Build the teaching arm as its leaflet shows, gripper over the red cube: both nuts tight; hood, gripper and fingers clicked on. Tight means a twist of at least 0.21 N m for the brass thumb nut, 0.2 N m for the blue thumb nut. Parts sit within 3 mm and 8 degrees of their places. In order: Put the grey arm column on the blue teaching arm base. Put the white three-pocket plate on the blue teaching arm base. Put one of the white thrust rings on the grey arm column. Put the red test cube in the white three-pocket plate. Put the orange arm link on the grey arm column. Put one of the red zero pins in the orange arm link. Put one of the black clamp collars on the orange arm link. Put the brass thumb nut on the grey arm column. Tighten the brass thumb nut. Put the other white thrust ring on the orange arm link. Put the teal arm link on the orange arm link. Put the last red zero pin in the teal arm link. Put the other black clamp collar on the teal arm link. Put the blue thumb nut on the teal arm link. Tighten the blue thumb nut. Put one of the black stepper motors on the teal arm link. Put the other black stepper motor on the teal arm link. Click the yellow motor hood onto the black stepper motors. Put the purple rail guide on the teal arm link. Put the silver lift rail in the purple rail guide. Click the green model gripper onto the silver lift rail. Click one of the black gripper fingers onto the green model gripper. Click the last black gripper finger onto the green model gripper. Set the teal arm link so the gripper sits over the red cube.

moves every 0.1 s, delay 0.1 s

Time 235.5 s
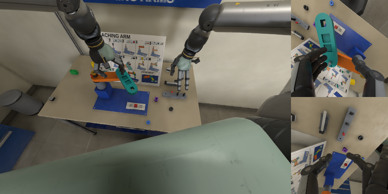C560 R543622354483598496533502406035t500473645i523603629m500525647r477599632e612527314 L458594339511599506406513469065t500542645i523460647m500460647r477460647e399502281

R504531490502497492500t500502500m500498500e487514514 L461499494509534497500
R503526492502498493500m500501500e491517512 L461499494510534498500
R503522494502498495500t500501500i500501499 L460500494510533498500e467517474
R502516495501498497500i500500501 L460500493511533498500e465527475
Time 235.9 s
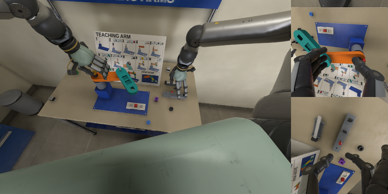C560 R545636350496600499538500407030t500475645i523601629m500522646r477602630e608532320 L441594337521597510404518522065t500542645i523460647m500460647r477460647e384503268

R501511496501499498500i500500501 L458500494512533498500e469525474
R500505497i500500501 L461500494512530499500e476521475
R501501498 L464500494511526500500e481520479
L467499495510523500500e485518482
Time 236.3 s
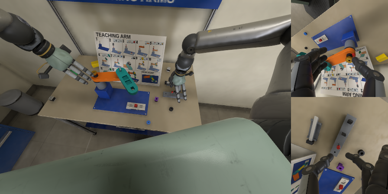C560 R546642349500600500539500408030t500475645i523603629m500523646r477603629e606535321 L424594334530594515426513566065t500542645i523460647m500460647r477460647e370514255

Ri500501499 L471499495508519500500e489515486
Ri500502498 L475500496507515501500e492511490
L479500497505511501500
L484499497504508500500
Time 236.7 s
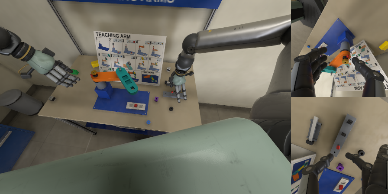C560 R546641349500600500539500408030t500475645i523601631m500523646r477603629e606535321 L410594333535592517449504586065t500542645i523460647m500460647r477460647e364521247

L490499497503505500500
L494499498
Ri500503497 L498499499500501501500
hold
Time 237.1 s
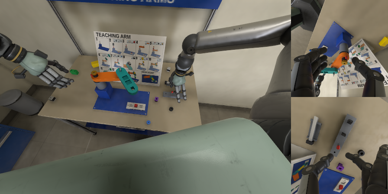C560 R546642349500600500539500408030t500475645i523601631m500523646r477603629e606535321 L405594332537591518457500590065t500542645i523460647m500460647r477460647e363523245

L501499499500500500500
hold
L501499499
L501499499
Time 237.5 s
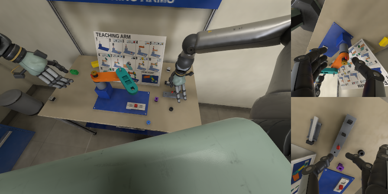C560 R546642349500600500539500408030t500475645i523601631m500523646r477603629e606535321 L405594332537591517457500590065t500542645i523460647m500460647r477460647e363523245

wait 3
L501499499
R501500500 L503499499
hold
hold
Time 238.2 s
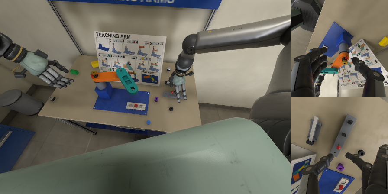C560 R546642349500600500539500408030t500475645i523601631m500523646r477603629e606535321 L405594332537591517457500590065t500542645i523460647m500460647r477460647e363522245

hold
R502503500
R503507501500500499500
R504513502
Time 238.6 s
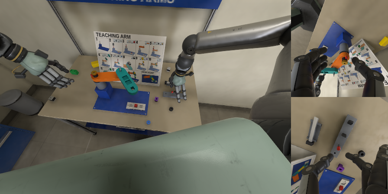C560 R547643349500600500539500408030t500475645i523601631m500523646r477603629e606535322 L405594332537591517457500590065t500542645i523460647m500460647r477460647e363522245

R503517503e498515504
R502516502e499517503
R502514500e500513502
R501510499e499508502
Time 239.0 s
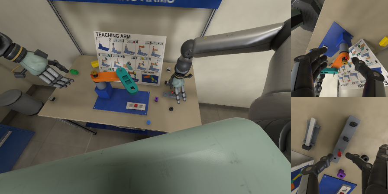C560 R548650350501600500539500408030t500475645i523601631m500523646r477603629e606540323 L405594332537591517457500590065t500542645i523460647m500460647r477460647e363522245

R501507499
hold
R500500499
Rt500501500i500502498m500499500
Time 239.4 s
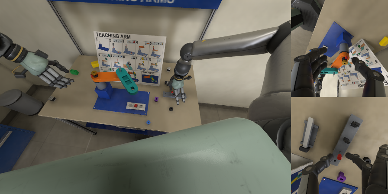C560 R548653351500600500539500408030t500475645i523601631m500523646r477603629e605543323 L405594332537591517457500590065t500542645i523460647m500460647r477460647e363522245

Rt500505500m500496500
hold
Rt500505500m500496500
Rt500505500m500496500
Rt500505500m500496500
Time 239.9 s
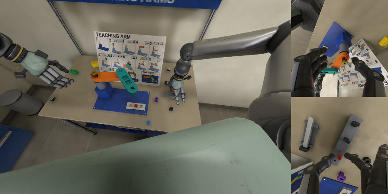C560 R548653351500600500539500408023t500479645i523600632m500520646r477603629e605543323 L405594332537591517457500590065t500542645i523460647m500460647r477460647e363522245

Rt500505500m500496500
Rt500505500m500496500
Rt500505500m500496500
Rt500505500m500496500
